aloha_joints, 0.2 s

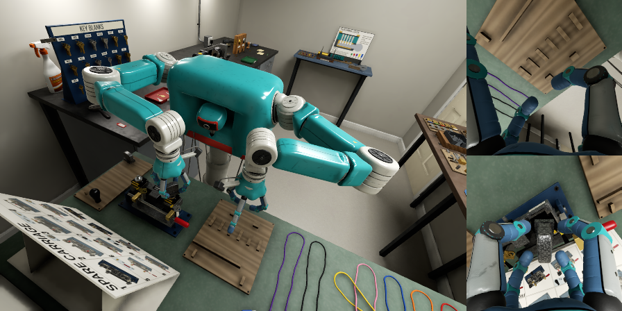R joints 97 17 -74 81 -84 89 -112, 418 47 155, -1 0 -100, 97 25 -1, 47, tips 0 -31 123, 30 0 123, 0 30 123, -30 0 123. L joints 69 71 -52 124 -83 97 -22, 374 271 170, 1 0 -100, 0 -100 0, 27, tips 0 20 111, 95 0 110, 0 -20 111, -96 0 109. Torso joints 499. Base. Camera 750 343 661, -73 -26 -64, -43 89 14
[1.198, 1.241, -0.910, 2.160, -1.454, 1.701, -0.388, 0.21, 0.000, 0.020, 0.111, 0.095, 0.000, 0.110, 0.000, -0.020, 0.111, -0.096, 0.000, 0.109, 1.686, 0.300, -1.293, 1.409, -1.463, 1.560, -1.956, 0.38, 0.000, -0.031, 0.123, 0.030, 0.000, 0.123, 0.000, 0.030, 0.123, -0.030, 0.000, 0.123, 0.499, 0.000, 0.000, 0.000]

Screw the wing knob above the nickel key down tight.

[1.198, 1.240, -0.910, 2.160, -1.454, 1.701, -0.387, 0.21, 0.000, 0.020, 0.111, 0.097, 0.000, 0.109, 0.000, -0.020, 0.111, -0.096, 0.000, 0.110, 1.688, 0.299, -1.294, 1.409, -1.463, 1.562, -1.959, 0.38, 0.000, -0.031, 0.123, 0.030, 0.000, 0.123, 0.000, 0.030, 0.123, -0.031, 0.000, 0.123, 0.499, 0.000, 0.000, 0.000]
